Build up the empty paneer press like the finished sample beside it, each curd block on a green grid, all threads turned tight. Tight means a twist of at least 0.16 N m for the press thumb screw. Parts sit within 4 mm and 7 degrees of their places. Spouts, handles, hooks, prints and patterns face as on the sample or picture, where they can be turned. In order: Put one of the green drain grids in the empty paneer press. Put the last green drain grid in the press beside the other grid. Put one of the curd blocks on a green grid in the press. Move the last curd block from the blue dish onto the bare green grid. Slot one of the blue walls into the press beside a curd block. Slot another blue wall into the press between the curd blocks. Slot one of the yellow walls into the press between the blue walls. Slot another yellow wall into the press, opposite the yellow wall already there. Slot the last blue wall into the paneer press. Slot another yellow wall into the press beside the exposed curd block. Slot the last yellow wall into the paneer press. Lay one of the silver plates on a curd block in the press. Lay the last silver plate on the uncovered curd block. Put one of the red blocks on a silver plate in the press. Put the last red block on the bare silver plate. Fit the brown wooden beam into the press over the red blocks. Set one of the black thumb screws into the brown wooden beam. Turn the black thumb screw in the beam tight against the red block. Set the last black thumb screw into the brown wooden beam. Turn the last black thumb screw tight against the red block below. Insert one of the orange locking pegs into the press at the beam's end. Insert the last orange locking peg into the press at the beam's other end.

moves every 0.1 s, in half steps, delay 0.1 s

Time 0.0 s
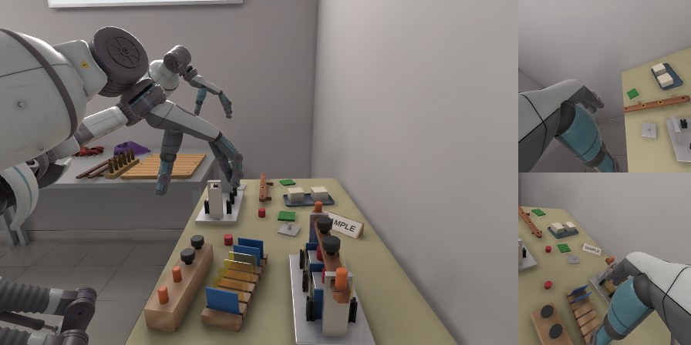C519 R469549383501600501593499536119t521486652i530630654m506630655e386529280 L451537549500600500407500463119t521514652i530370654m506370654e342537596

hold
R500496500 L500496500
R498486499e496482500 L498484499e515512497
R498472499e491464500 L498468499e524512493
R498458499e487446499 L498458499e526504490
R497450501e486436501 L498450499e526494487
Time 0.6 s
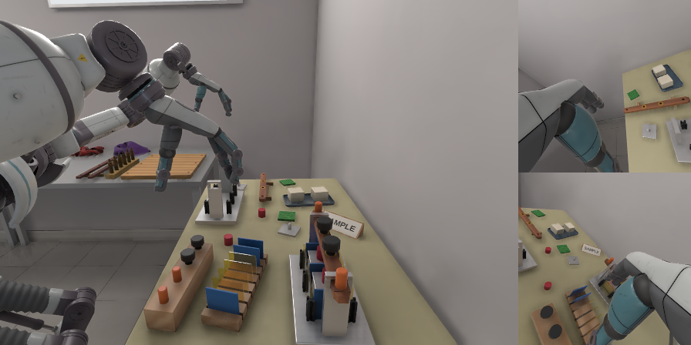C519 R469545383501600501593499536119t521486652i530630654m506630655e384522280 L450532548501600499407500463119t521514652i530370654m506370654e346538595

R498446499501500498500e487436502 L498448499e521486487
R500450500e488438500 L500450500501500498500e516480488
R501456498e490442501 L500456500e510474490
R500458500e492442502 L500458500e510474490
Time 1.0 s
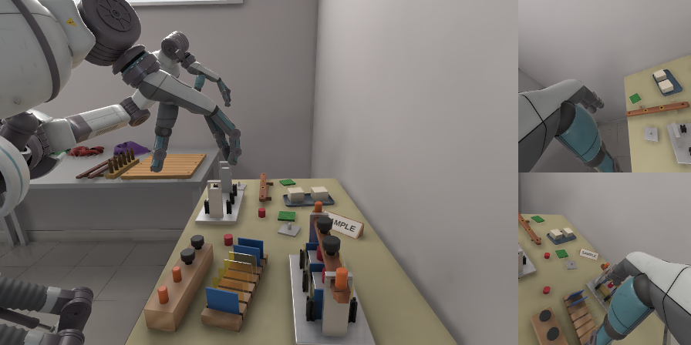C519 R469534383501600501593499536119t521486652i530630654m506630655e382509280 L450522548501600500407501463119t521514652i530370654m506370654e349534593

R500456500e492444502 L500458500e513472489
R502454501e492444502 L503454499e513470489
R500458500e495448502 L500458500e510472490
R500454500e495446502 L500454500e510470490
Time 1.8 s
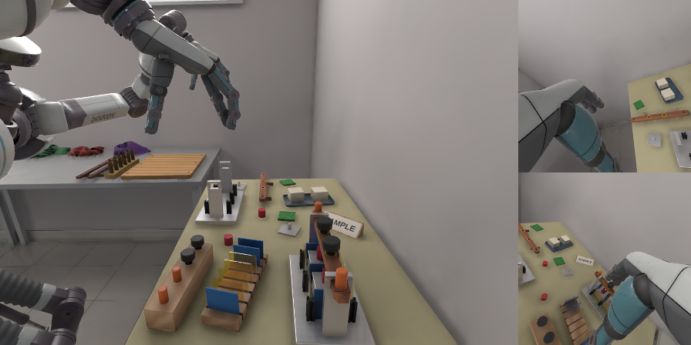C519 R469517383501600501593499536119t521486652i530630654m506630655e379489281 L450505548501600500407501463119t521514652i530370654m506370654e353524589

R502456501500500500500e494442503 L503458499e514472487
R502466501e496450503 L502466501501500503500e512478486
R502478501e497462501 L502480501e512490486
L503492499e513506489
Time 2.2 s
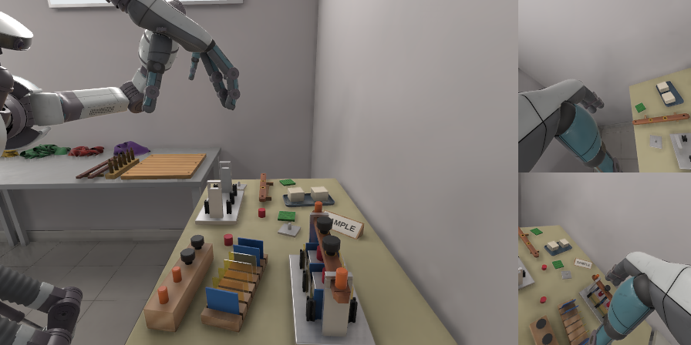C519 R469508383501600501593499536119t521486652i530630654m506630655e378475282 L450495549500600500407500463119t521514652i530370654m506370654e356518586

R500500500499500502500 Le511512492
R500502500 L502502501
R500498500500500500500
hold
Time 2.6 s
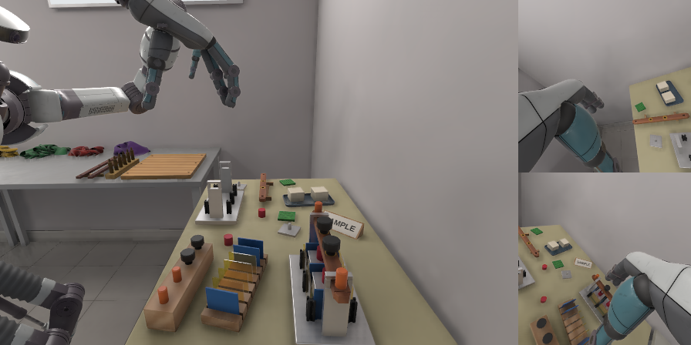C519 R469508383500600500593500536119t521486652i530630654m506630655e378474282 L451496549500600500407500463119t521514652i530370654m506370654e358520585

hold
B500499500
B502495500
B504489500
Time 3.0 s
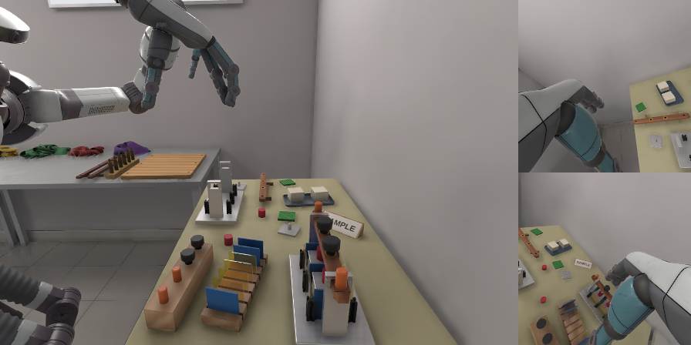C519 R469508383501600500593499536119t521486652i530630654m506630655e378475281 L451495549500600500407500463119t521514652i530370654m506370654e358520585

B506481500
B508475500
B510470500
B512467500
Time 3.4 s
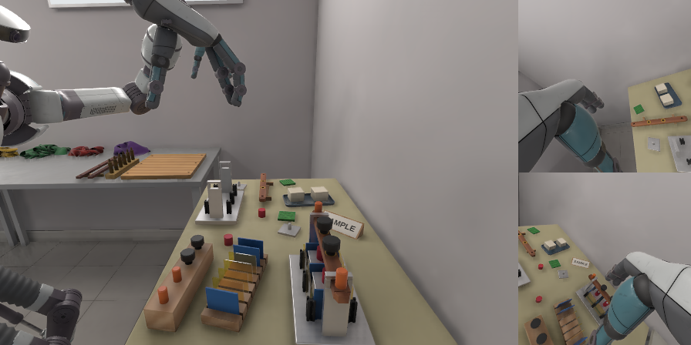C519 R474507377501600500593499536119t521486652i530630654m506630655e384475274 L456495542500600500407500463119t521514652i530370654m506370654e364520578

B513464501
B513463501
B513462500
B512463500
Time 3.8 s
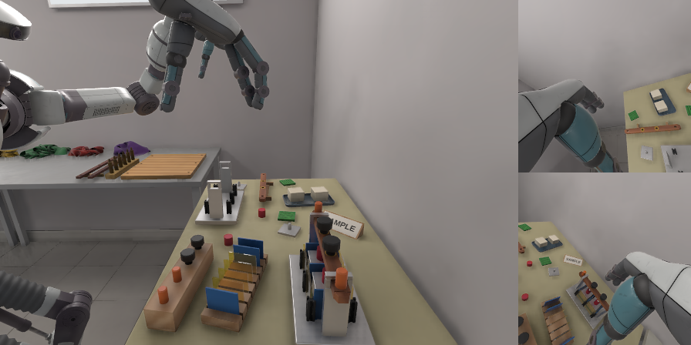C519 R485508366501600500593499537119t521486652i530630654m506630655e395475262 L466495531500600500407500463119t521514652i530370654m506370654e374520566

B511466500
B510470500
B509475500
B507480501
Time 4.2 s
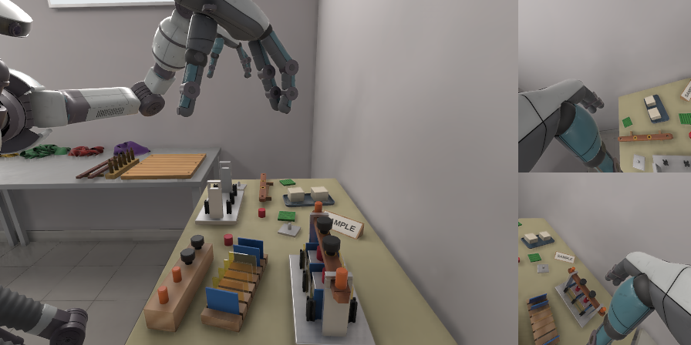C519 R493508355500600501593499536119t521486652i530630654m506630655e401475254 L474495520500600500407500463119t522514652i530370654m506370654e381520558

B505486501
hold
hold
hold
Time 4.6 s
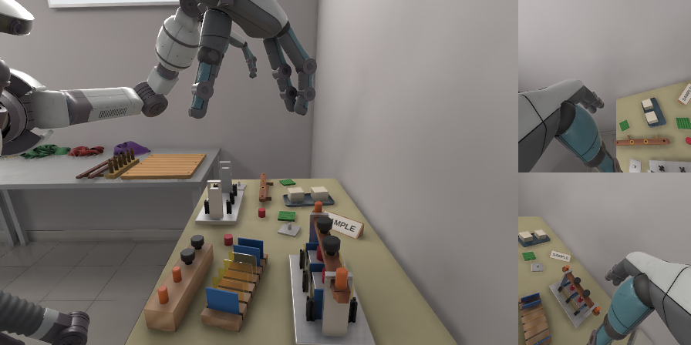C519 R498508350500600501593499537119t521486652i530630654m506630655e406475249 L479495516500600500407500463119t521514652i530370654m506370654e385519553

hold
hold
hold
hold
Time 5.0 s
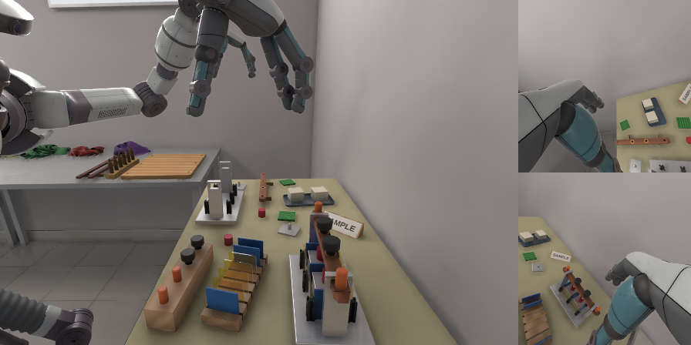C519 R497507352501600500593499537119t521486652i530630654m506630655e406475250 L478495517500600500407500463119t521514652i530370654m506370654e385520553

hold
hold
R508500493
R522500480
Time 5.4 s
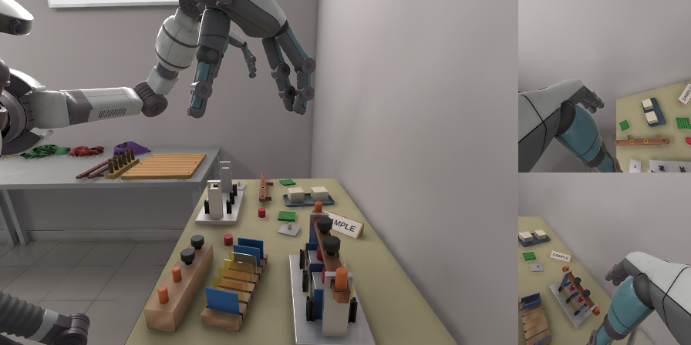C519 R497507351501600500593499537119t521486652i530630654m506630655e406475249 L478495516500600500407500463119t521514652i530370654m506370654e385519553

R541500463
R555500450
R568502439
R576500430
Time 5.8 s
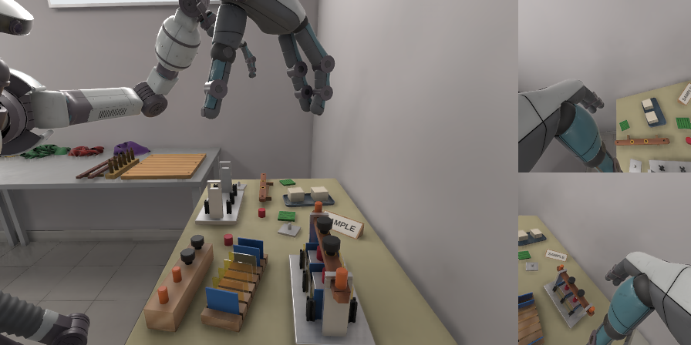C519 R504507345500600501593499537119t521486652i530630654m506630655e407477249 L478495516500600500407500463119t521514652i530370654m506370654e385520553

R582500427
R583500425
R582500427
R579500427
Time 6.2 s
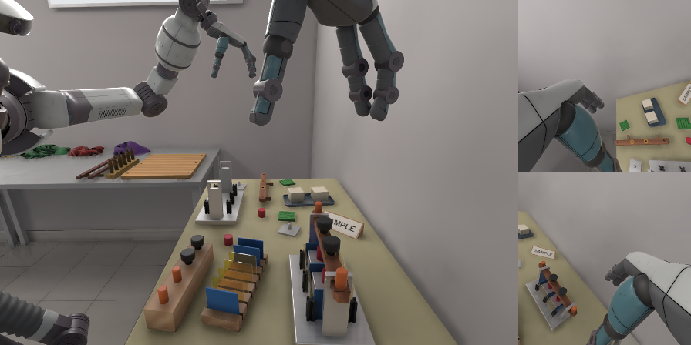C519 R522508329500600501593500537119t521486652i530630654m506630655e411479250 L478495516500600500407500463119t521514652i530370654m506370654e385520553

R573500435
R562500445
R545500461
R531498474
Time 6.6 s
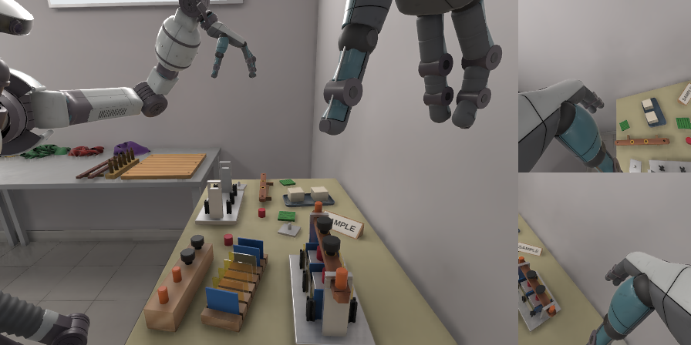C519 R536508316500600500593500537119t521486652i530630654m506630655e415477253 L478495516500600500407500463119t521514652i530370654m506370654e385519553

R514498487
hold
hold
hold
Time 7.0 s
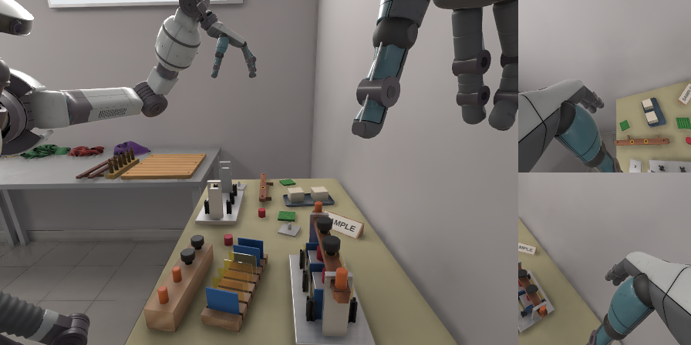C519 R539508314500600500593499537119t521486652i530630654m506630655e415477253 L478495516500600500407500463119t521514652i530370654m506370654e385519553

hold
hold
L505504498
L513508493502502501500e500494500
L522516489502504501500e496486503
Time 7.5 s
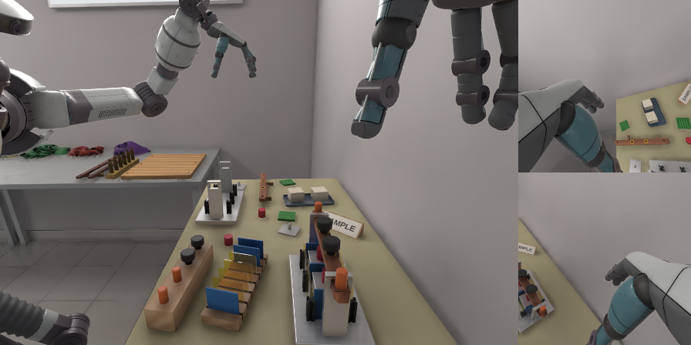C519 R539508314501600500593499536119t521486652i530630654m506630655e415477253 L479496516500600500407500463119t521514652i530370654m506370654e385519553

L532520488502506501500e496480503
L540530486502508501500e494480503
L544536486503508499500e494478503
L548544488502508501500e491470504
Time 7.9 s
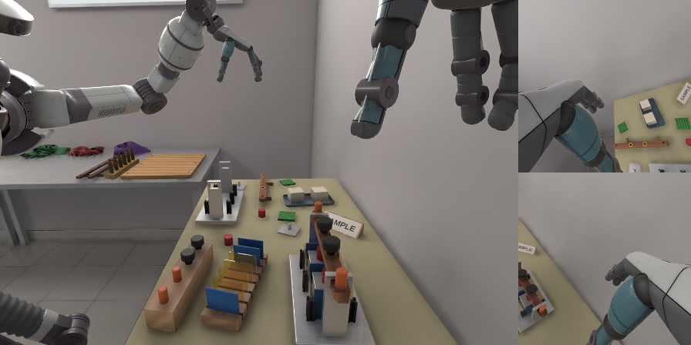C519 R539508314501600500593499536119t521486652i530630654m506630655e415477253 L484499514499600502406500466119t521514652i530370654m506370654e385516553

L551554491502508501500e491470504
L552556497500508500500e488466505
L553566504498506499500e482472508
L550570514498504499500e483464506
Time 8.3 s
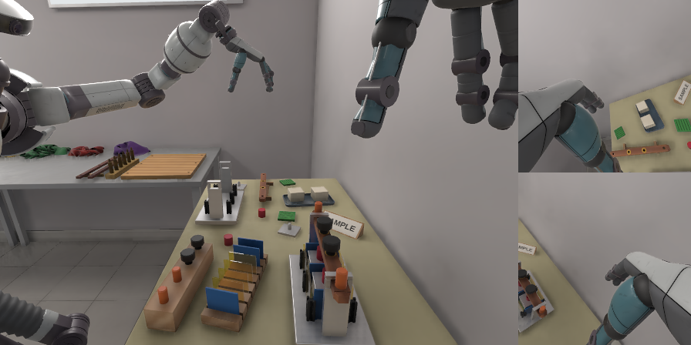C519 R539508314501600500593499536119t521486652i530630654m506630655e415477253 L496511512497600503404498472119t521514652i530370654m506370654e383508554

Re500498500 L545572523498504499500e480466507
L538574530e479468509
Re500502500 L534574537e477472508
L530568544497498496500e478468506
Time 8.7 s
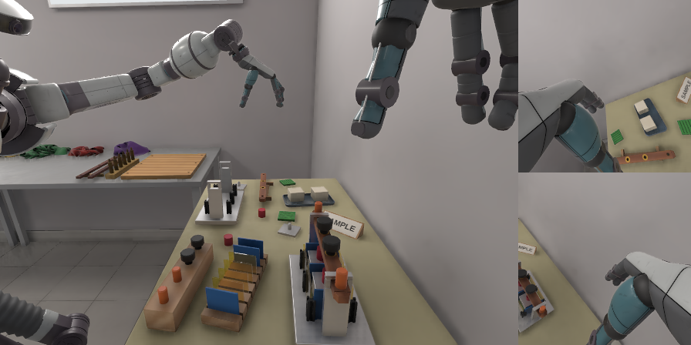C519 R539508314501600500593499536119t521486652i530630654m506630655e415477253 L504525517497600503403498474119t521514652i530370654m506370654e379501555

L523564549e478472506
L516558553497498496500e477478508
L512552552497496496500e480484507
L509540549497496496500e481480505
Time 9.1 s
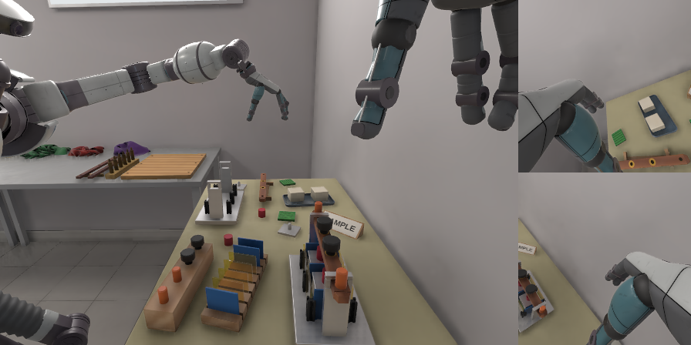C519 R539508314501600500593499536119t521486652i530630654m506630655e415476253 L509538527498600501404499473119t521514652i530370654m506370654e375496556

L504538541e486488504
L502524533499498497500e486488504
L502516522e492492502
L499510513e495496502
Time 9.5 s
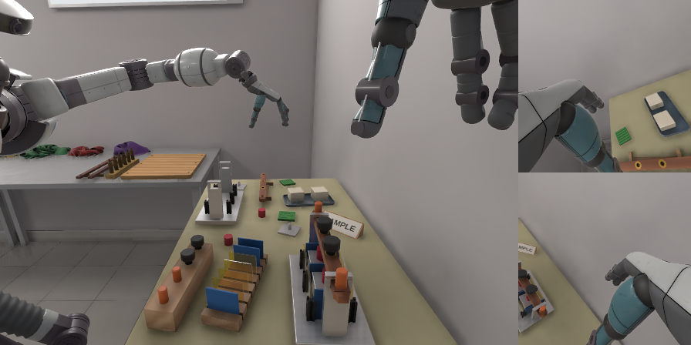C519 R539508314501600500593499536119t521486652i530630654m506630655e415477253 L510544534500600500404500471119t521514652i530370654m506370654e373494556

Le497498501
hold
hold
hold
hold
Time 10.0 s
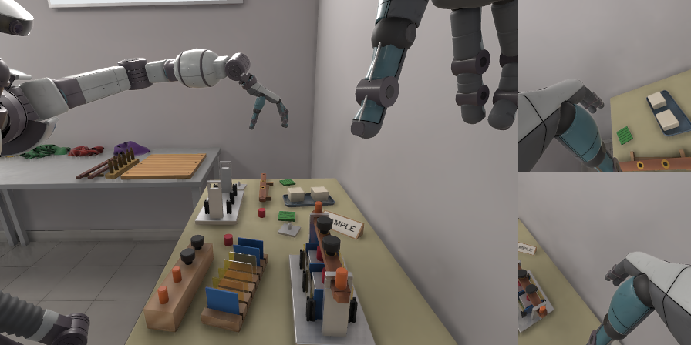C519 R539508314501600500593499536119t521486652i530630654m506630655e415477253 L510545535500600500404500471119t521514652i530370654m506370654e373494556

Li499500500m500504500
Li497500500m500529496
Li494500499m501562475
Li493500499m502563452
Lm502539449
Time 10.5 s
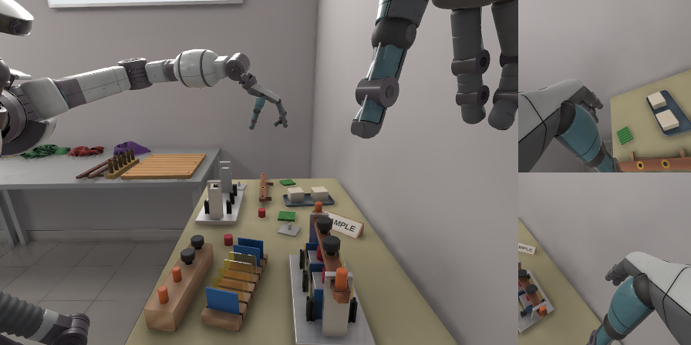C519 R539508314501600500593499536119t521486652i530630654m506630655e415477253 L510545535500600500404500471093t521514652i524371653m507431629e373494556

Lm502515469
Lm501504489
Lm500502493
hold
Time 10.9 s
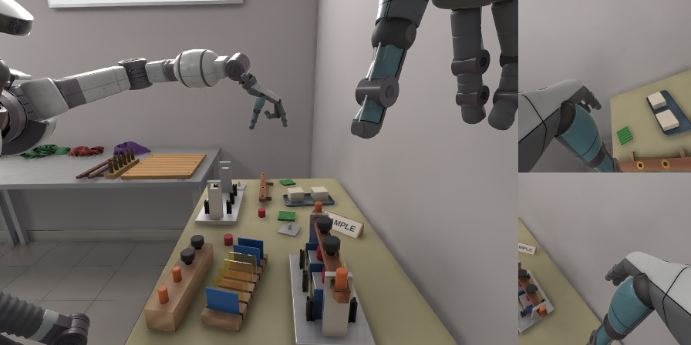C519 R539508314501600500593499536119t521486652i530630654m506630655e415477253 L510545535500600500404500471086t522514652i522371653m508445597e373494556

hold
L502486501t500498501i500509502
L503478502t500494501i500513502
L514500508t500491501i500514501
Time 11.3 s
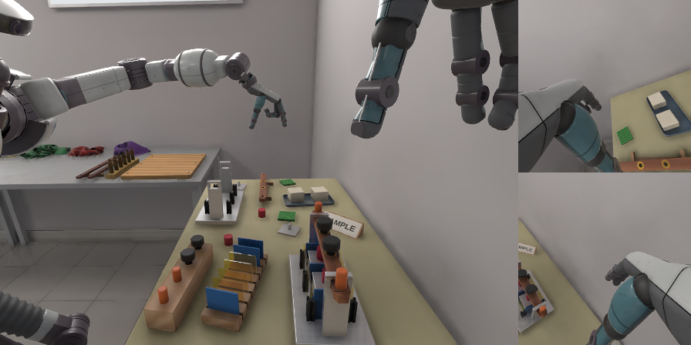C519 R539508314501600500593499536119t521486652i530630654m506630655e415477253 L510543536500600500404500471080t522512652i522379654m508446593e373493556

L526542515500498500500t500489501i500512500
L537582520t500489501i500510500e530530491
L540598522i500510498e533536491
L539608524t499496499i500510492e530544491
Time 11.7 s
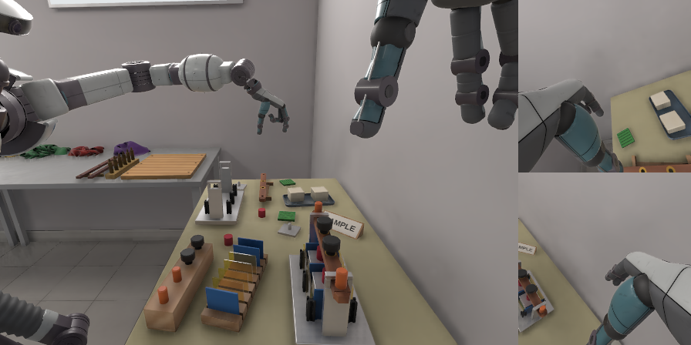C519 R539507314501600500593499536119t521486652i530630654m506630655e415477253 L517555539500600500405500470058t522498654i522394654m508446593e379498555

L537608523t499494499i500507492e534550489
L538608521499500497500t500491500i501504492e535552487
L538606521t500492498i501504492e537550484
L537608523t501491493e540556481
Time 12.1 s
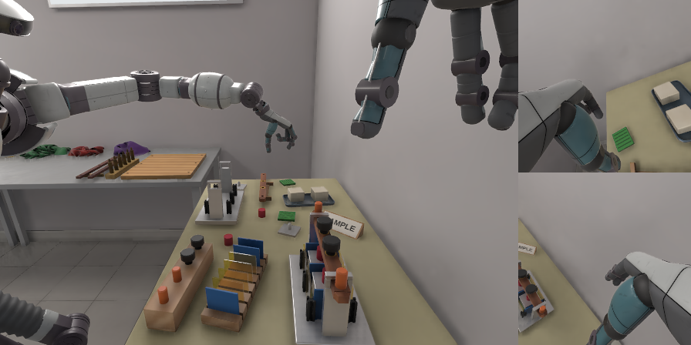C519 R539507314501600500593499536119t521486652i530630654m506630655e415477253 L524577544500600499404500470045t521490653i523403643m508446593e386509552

L537606523t502489485i501502496e539556478
L530602519t500496493e537556479
L526582515t500497493e527542481
L514560508t499500500i500501500
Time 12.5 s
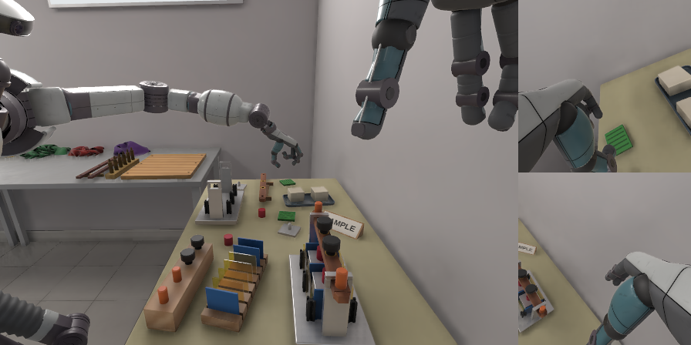C519 R539508314501600500593499536119t521486652i530630654m506630655e415477253 L531596548500600499404500470035t522481642i524406639m508446593e393519547

L505542503t500496499i500503499m500500497
L500522500t501499497i500499500m501500500
Lm500500501
Lt501500497
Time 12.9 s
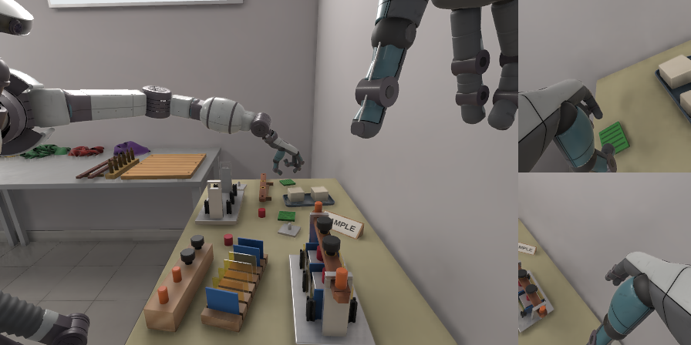C519 R539508314501600500593499536119t521486652i530630654m506630655e415477253 L531602548500600499405500470032t523478640i524406639m509446592e394522546

hold
hold
L500512500
L500524500
L500538500
